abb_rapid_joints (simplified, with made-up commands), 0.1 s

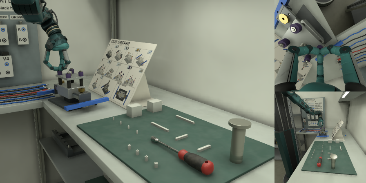R joints -80 50 38 -32 -112 -55, 216 483 147, 0 1 -100, -65 76 1, 5, tips 0 -10 136, 8 5 137, -10 6 137. Torso joints 844. Base. Camera 197 -730 361, 29 92 -26, 95 -30 0
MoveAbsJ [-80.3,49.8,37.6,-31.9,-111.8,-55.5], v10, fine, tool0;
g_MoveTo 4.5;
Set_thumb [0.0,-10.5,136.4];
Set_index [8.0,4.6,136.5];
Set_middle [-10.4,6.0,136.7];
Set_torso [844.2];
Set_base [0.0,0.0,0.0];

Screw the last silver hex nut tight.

MoveAbsJ [-79.4,53.1,30.3,-28.5,-111.9,-48.1], v300, fine, tool0;
g_MoveTo 0.0;
Set_thumb [0.0,-2.5,131.4];
Set_index [-3.5,-1.9,127.0];
Set_middle [2.1,-1.5,126.2];
